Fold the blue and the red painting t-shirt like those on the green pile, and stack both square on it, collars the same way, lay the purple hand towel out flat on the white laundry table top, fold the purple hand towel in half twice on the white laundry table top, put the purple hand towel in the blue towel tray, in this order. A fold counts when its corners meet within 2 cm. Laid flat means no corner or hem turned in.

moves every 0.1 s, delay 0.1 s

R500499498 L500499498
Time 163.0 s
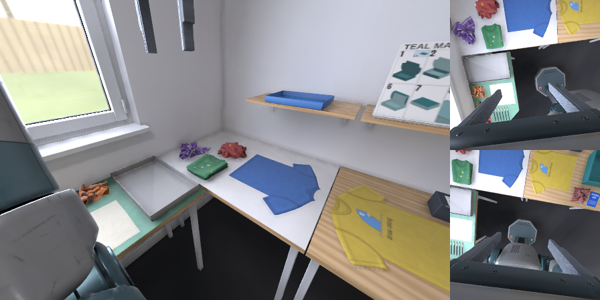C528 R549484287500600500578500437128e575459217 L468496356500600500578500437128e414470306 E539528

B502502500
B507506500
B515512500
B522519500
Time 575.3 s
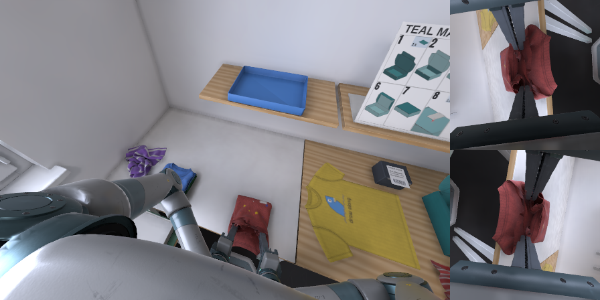C552 R540697286510561579518421559003e616639239 L511697294533561572483579441002e445638316 E518552

hold
hold
hold
L499500500
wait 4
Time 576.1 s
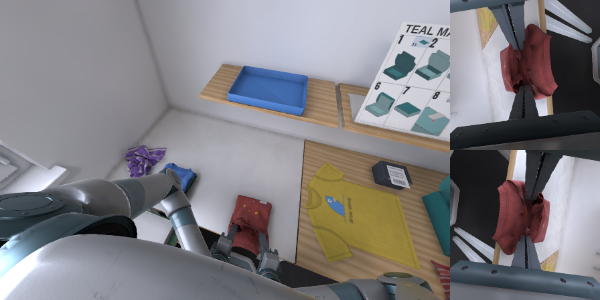C552 R540697286510561579518421559003e616639239 L511697294533561572483579441002e445638315 E518552

R499502499 L500503499
R499505499500500499500 L500506499e492504495
R499508498 L500509499e489506491
R498508498 L499509498e487506491
Le491504494
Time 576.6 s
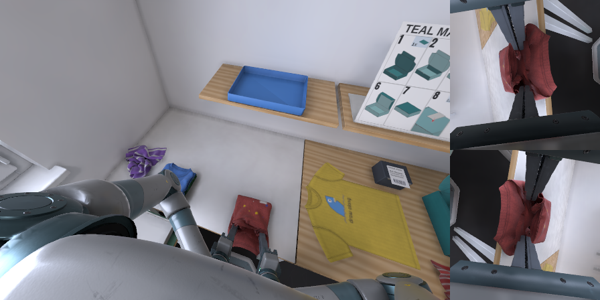C552 R540698286510561579517421559003e615640239 L511698294533561572483579441002e443639314 E518552

R499503498 L499503499
hold
hold
hold
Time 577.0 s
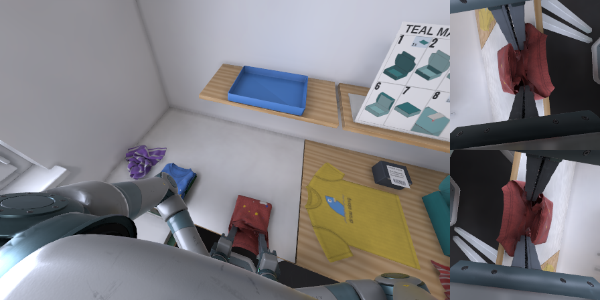C552 R540700285510561579517421559003e615640238 L511700294534561572483579441002e441640312 E518552

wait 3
Le496501498
Le493503495
R499500498 L499501498e490504493
R499500497 L498501497e489505492
R498500495 L498501495e489505490
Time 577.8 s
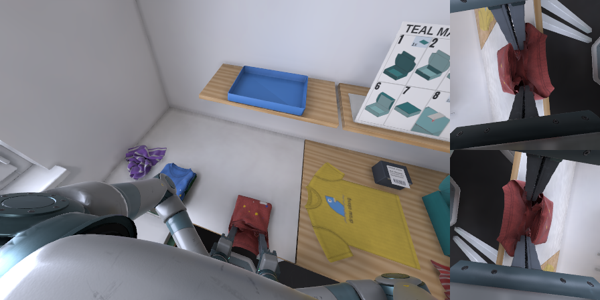C552 R540700285510561579517421559003e615640238 L511700294533561572483579441002e439641311 E518552

R497500493 L497501492e489506489
R496500491 L497500490e489506487
R496500490 L496500490e488507487
R497500490 L496501490e488506486
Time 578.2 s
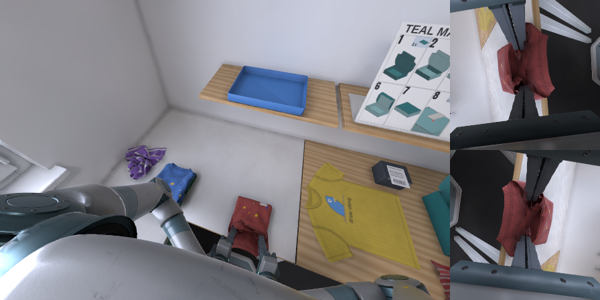C552 R539700283510561579517421559003e614641237 L511700292533561572483579441002e436643307 E518552

R497500491 L496501491e489506487
R497500492 L497501492e489505488
R498500494 L497500494e490505489
R498500496 Le492503492
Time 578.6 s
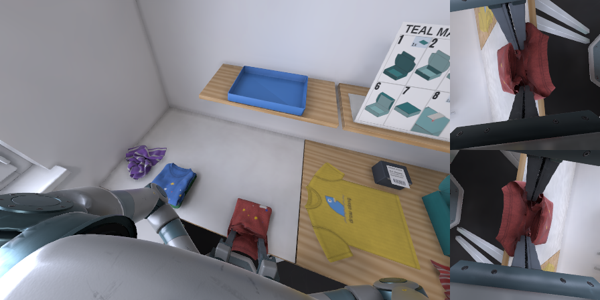C552 R538700281510561579517421559003e613642236 L510700290533561572483579441002e432645303 E518552

hold
hold
hold
R500496499501500499500e501500496 L499497498501500500500
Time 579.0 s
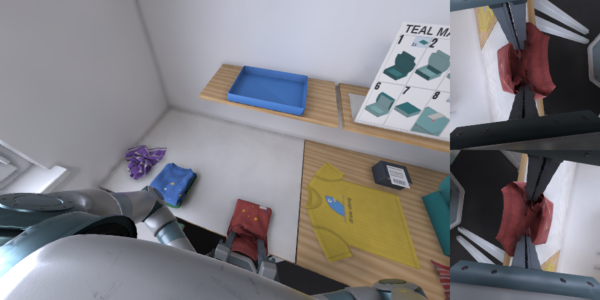C552 R538700280511561579517421559003e613642235 L510700289534561572483579441002e430646301 E518552

R500492499502500499500e501501491 L499493498503500499500e495502494
R500488499505500498500e500503486 L499489497505501498500e492504490
R500487498507500498500e498504483 L498488496507501498500e490505486
R499490494510501497500e494507479 L497490493509501497500e488507480
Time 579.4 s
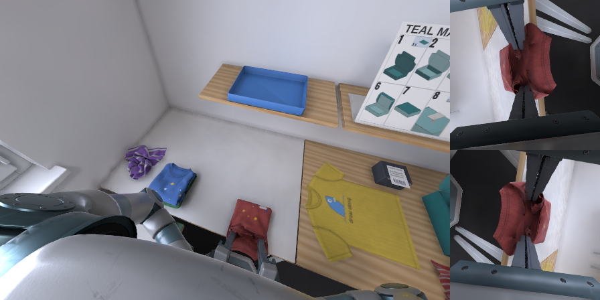C552 R538698280511559580516419557003e613642233 L509698288534558574483581444002e429646299 E518552

R498494490511501497500e491508476 L497494490511501497500e487509474
R496498487511501497500e489509475 L496499488511501496500e488509472
R496501487510500497500e489508475 L496501487510501497500e490508474
R496502489508500497500e491506478 L497503489508501497500e492507477
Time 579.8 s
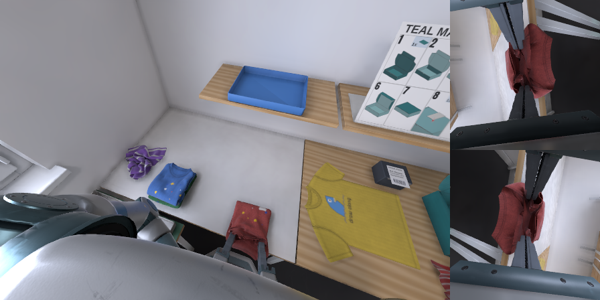C552 R537696277514548586514413547003e611645226 L509696286537548579486587453002e425649292 E518552

R497503491506500498500e493505481 L497503491506500498500e493505481
R498502494e496503487 Le495503488
hold
hold
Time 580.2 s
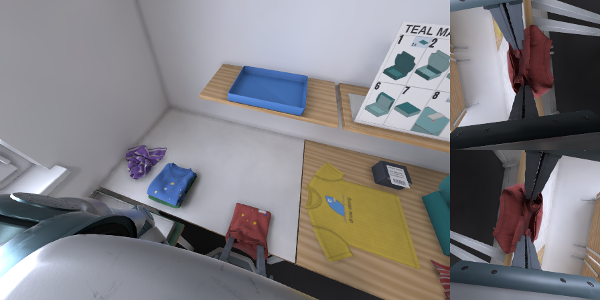C552 R537697274515542589512410541003e608646219 L508697283538542582488590459002e423651285 E518552

L500500499
hold
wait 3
R500500501499500500500 L500499501498500500500e496499500
R500500503496500501500 L501499503496500501500e491498499
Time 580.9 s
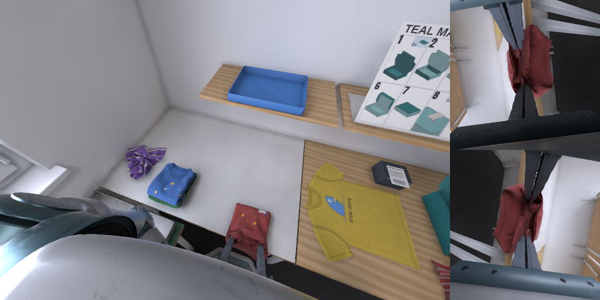C552 R537697274515542589512410541003e608646218 L508697283538542582488590459002e423651285 E518552

R501500506493500502500 L502499506493501502500e485497498
R502501508490500503500 L502501508491501503500e481496497
R503503509489500504500 L503503509489501504500e481496496
R502506508488500504500 L502505509488500504500
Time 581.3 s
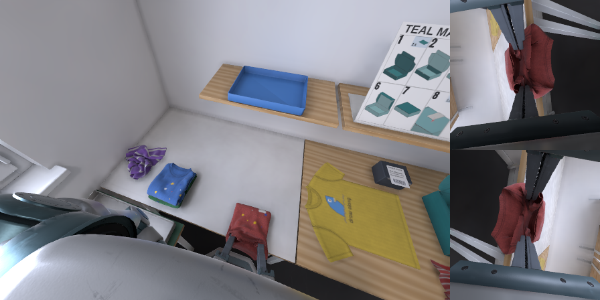C552 R537697276514550585514414548003e610645220 L509698285537550578485586452002e419651284 E518552

R502506506490500504500 L502506507490500503500
R501506504492500503500 L501505504492500502500
L500504502
L500502500
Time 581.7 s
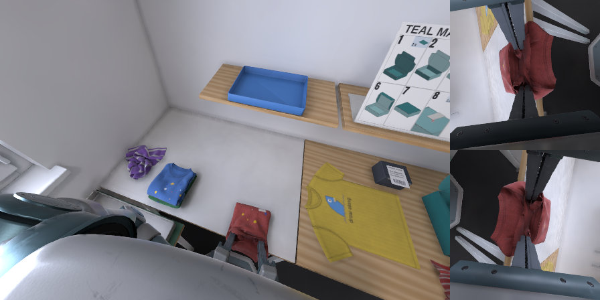C552 R538700279511560579518420558003e613644223 L509700287535560572482580442002e415649284 E518552

R500500499499500500500
R500500500
R500500500
hold
hold
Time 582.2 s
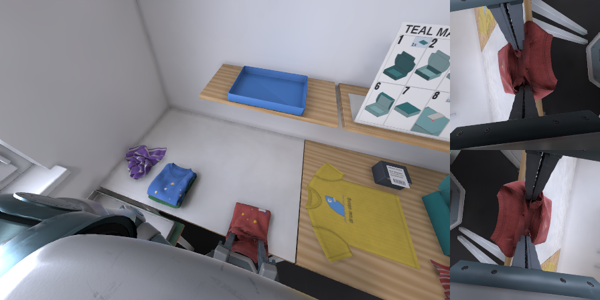C552 R538700279511561578518421559003e613643223 L510700288535561571482579442002e415649285 E518552

hold
R500500501 L500499501
R501500502 L500500503
R501500504 L501500505
R502500506 L501500506
R502500508 L502500508
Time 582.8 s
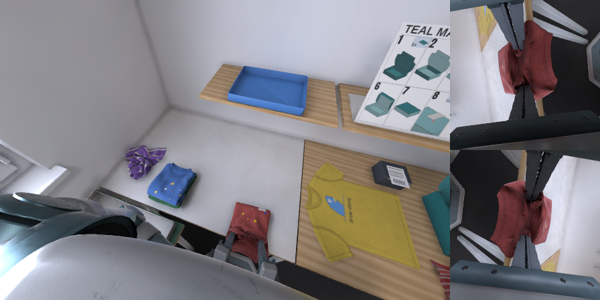C552 R538700280511561579518421559003e614643224 L510700289535561571482579441002e415649285 E518552

R503500510 L502500510
R503500511 L503500511
R503500512 L503500512499500501500
R503500511e502498510 L503500511
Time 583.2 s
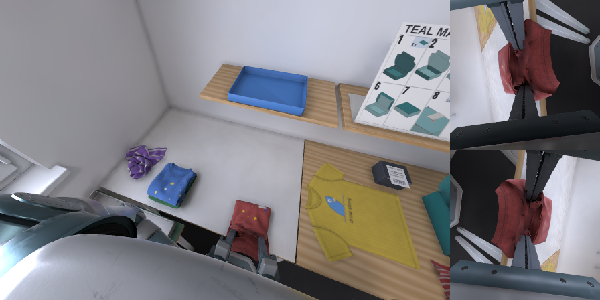C552 R539700283511561579518421559003e614643225 L511700292535561571482579442002e415649287 E518552

R503500511 L503500511
R502500510 L503500510
R502500508 L502500509
R501500506 L501499506
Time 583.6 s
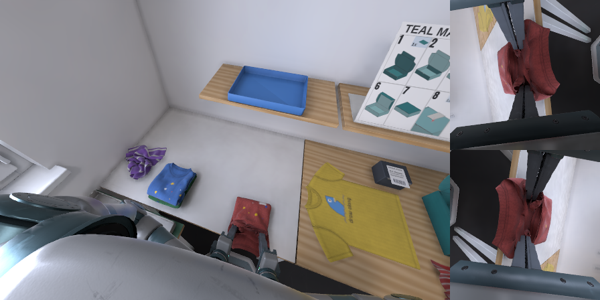C552 R540700287511561579518421559003e615642228 L512700296535562571481578441002e416648289 E518552

R501500504 L501499504
hold
L500500501
L500500500
